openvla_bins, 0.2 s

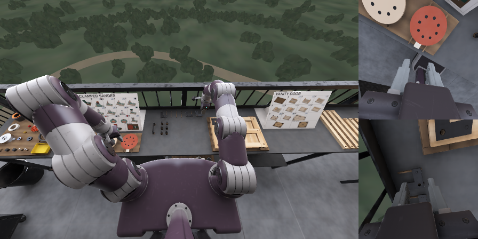R 191 -72 971, 0 52 85, 2 85 -52, 38. L -372 126 718, 0 54 84, 93 -31 19, 34. Base. Camera 867, 1 -53 -85

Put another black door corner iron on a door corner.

130 128 128 128 128 128 104 130 128 127 128 127 128 92 128 127 128
